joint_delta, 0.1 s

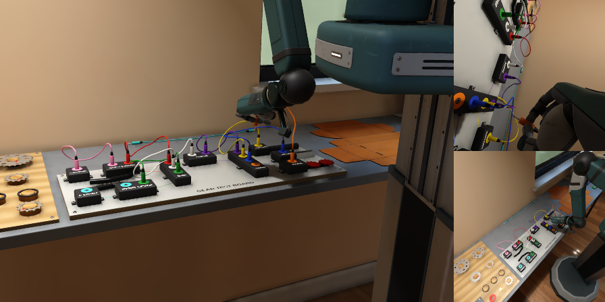R joints 67 67 137 -89 -61, 205 -393 139, -24 -76 -60, 92 -38 10, 0, tips 17 37 106, 19 54 108, 7 45 62. Torso joints 823. Base. Camera 338 751 426, -5 -95 -31, -100 4 2

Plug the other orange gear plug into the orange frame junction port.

R481596467422430501t502509495i501491494m500500500 B500500500
